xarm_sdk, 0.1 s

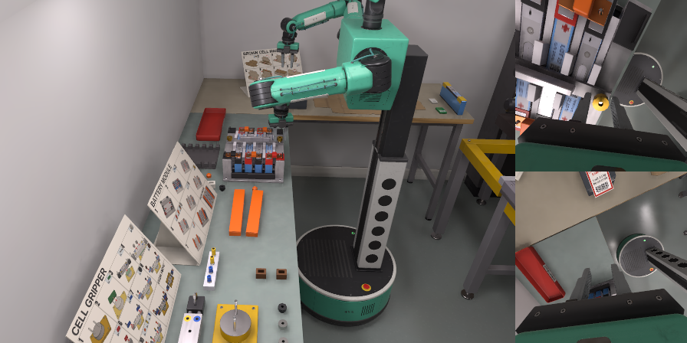R 354 -506 350, -1 0 -100, -98 21 1, 37. L 389 -68 137, 0 0 -100, -98 -21 1, 36. Base. Camera 446 1632 1056, 2 -84 -55, -100 -4 1
right.set_servo_cartesian([353.8, -505.5, 349.6, 179.7, -0.3, -102.2])
right.set_gripper_position(285)
left.set_servo_cartesian([388.7, -67.9, 136.8, 179.7, -0.1, -77.9])
left.set_gripper_position(281)
base.move(0.0, 0.0, 0.0)

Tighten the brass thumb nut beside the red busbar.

right.set_servo_cartesian([353.8, -505.2, 349.8, 179.7, -0.4, -102.2])
left.set_servo_cartesian([388.7, -66.2, 137.1, 179.7, 0.0, -60.4])
